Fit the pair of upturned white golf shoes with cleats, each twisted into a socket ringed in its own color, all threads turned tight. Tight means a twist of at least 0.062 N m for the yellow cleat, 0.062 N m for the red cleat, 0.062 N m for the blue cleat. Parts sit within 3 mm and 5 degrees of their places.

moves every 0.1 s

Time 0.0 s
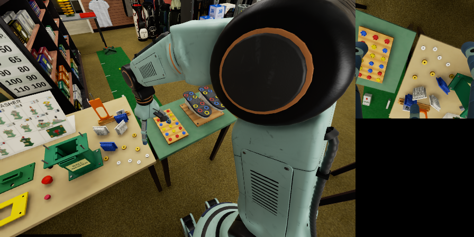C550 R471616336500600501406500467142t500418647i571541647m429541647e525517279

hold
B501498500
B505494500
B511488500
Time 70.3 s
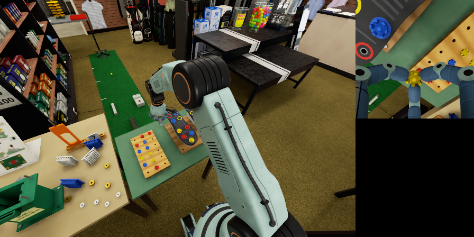C550 R477653374499600500427500431018t500482631i515509632m486508631e514544311

R549493523500494499500
R547499522500495500500
R540503518500495500500
R530505514500495500500
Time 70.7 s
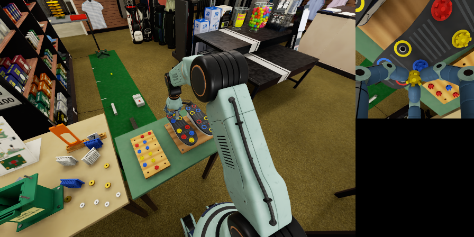C550 R497651384499600500433499425018t500482631i515509632m486508631e523543315

R519505509500495499500
R512504506500495499500
R506503503
hold
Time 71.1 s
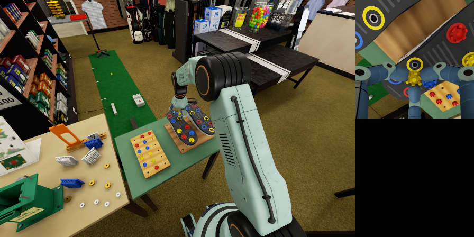C550 R503653387500600500438500421018t500482631i515509632m486508631e526545317

hold
hold
hold
R500508499t500508496i490492493m511495493
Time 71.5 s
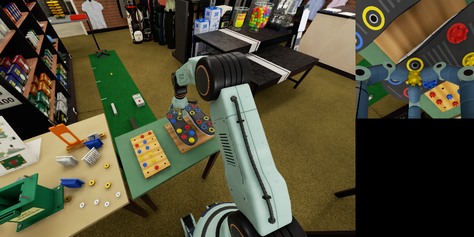C550 R503653387500600500438500421018t500482631i515509632m486508631e526545317

R500515499i489492492m511494492
R500515499m512494492
R500512500
R500509500t500509495i489492492
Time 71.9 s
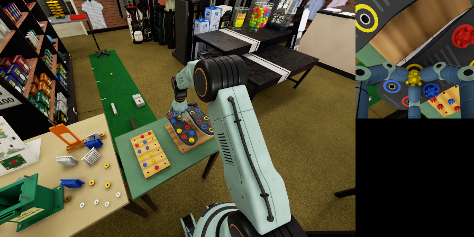C550 R503659386500600500438500421018t500482632i515508632m486508631e525548319

R500508500501501500500
R500505500501507500500
R500501500500516500500
R500497500498527502500
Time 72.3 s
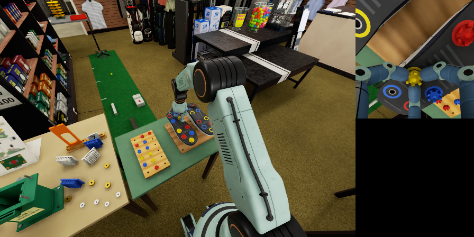C550 R503661387500600500429500429018t500482631i515508631m486508631e525548320

R500494500497536503500
R500494501497545503500
R500495501496552502500
R500495500496554500500
